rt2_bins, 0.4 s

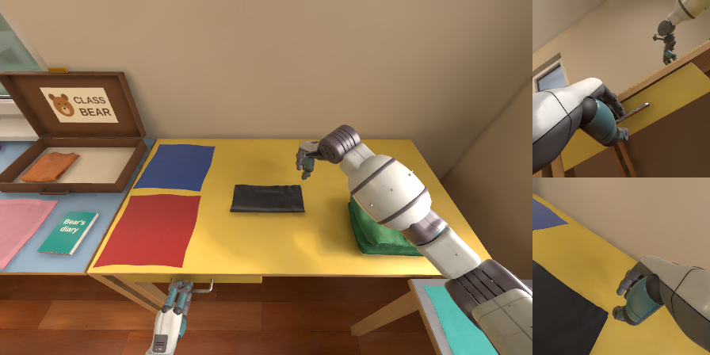R 783 -138 817, -1 10 -99, 99 14 1, 26, tips 21 34 154, 30 81 154, 6 82 155. L 400 248 669, 88 -6 -46, -46 3 -89, 22, tips 21 -37 153, 30 -79 155, 6 -79 155. Base. Head 0 48. Camera 203 0 1422, 67 0 -74, 0 -100 0

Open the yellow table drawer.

0 128 128 128 128 128 128 198 128 128 128 128 128 128 128 128 128 129 128 130 128 128 128 241 128 123 128 128 133 128 128 134 128 128 128 128 128 128
